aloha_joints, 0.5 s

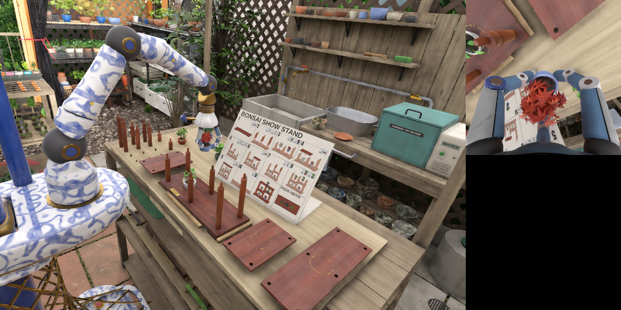R joints -3 30 -4 93 2 57 -25, 553 -5 141, 1 -1 -100, 92 39 0, 38, tips 0 -26 146, 23 13 146, -24 14 146. Torso joints 580. Base. Camera -54 -847 640, 60 66 -46, 77 -64 8
[-0.049, 0.518, -0.074, 1.619, 0.031, 0.997, -0.430, 0.27, 0.000, -0.026, 0.146, 0.023, 0.013, 0.146, -0.024, 0.014, 0.146, 0.580, 0.000, 0.000, 0.000]

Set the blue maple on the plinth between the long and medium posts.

[0.118, 0.312, -0.121, 1.612, 0.028, 1.214, -0.640, 0.16, 0.000, -0.017, 0.142, 0.012, 0.006, 0.141, -0.012, 0.007, 0.141, 0.580, 0.000, 0.000, 0.000]
